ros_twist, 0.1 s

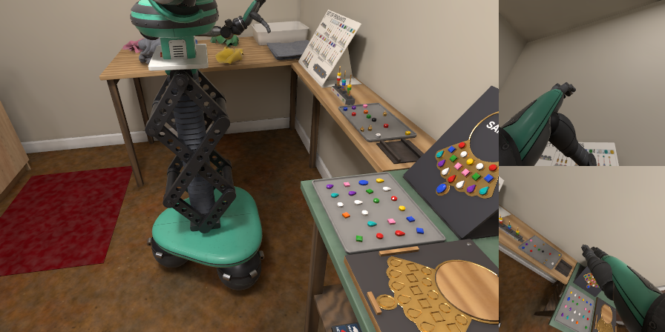R 342 -378 1263, 0 0 -100, 100 0 0, 30, tips 55 104 74, 27 143 97, 5 153 102, -18 145 97, -40 123 85. L 362 256 1129, 94 -32 -9, -21 -36 -91, 96, tips 15 36 106, 22 -130 106, 3 -130 108, -13 -131 105, -31 -125 83. Base. Camera 72 -1206 1334, 9 83 -55, 99 -13 -4

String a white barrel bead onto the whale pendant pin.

right_twist: {linear: {x: 0.000, y: 0.000, z: 0.000}, angular: {x: 0.00, y: 0.00, z: 0.00}}
right_gripper: {position: 0.029}
right_thumb: {thumb_x: 0.000, thumb_y: 0.000, thumb_z: 0.000}
right_index: {index_x: 0.000, index_y: 0.000, index_z: 0.000}
right_middle: {middle_x: 0.000, middle_y: 0.000, middle_z: 0.000}
right_ring: {ring_x: 0.000, ring_y: 0.000, ring_z: 0.000}
right_little: {little_x: 0.000, little_y: 0.000, little_z: 0.000}
left_twist: {linear: {x: -0.001, y: 0.002, z: 0.004}, angular: {x: 0.00, y: 0.00, z: 0.00}}
left_gripper: {position: 0.096}
left_thumb: {thumb_x: 0.000, thumb_y: 0.000, thumb_z: 0.000}
left_index: {index_x: 0.000, index_y: 0.000, index_z: 0.000}
left_middle: {middle_x: 0.000, middle_y: 0.000, middle_z: 0.000}
left_ring: {ring_x: 0.000, ring_y: 0.000, ring_z: 0.000}
left_little: {little_x: 0.000, little_y: 0.000, little_z: 0.000}
cmd_vel: {linear: {x: 0.000, y: 0.000}, angular: {z: 0.00}}
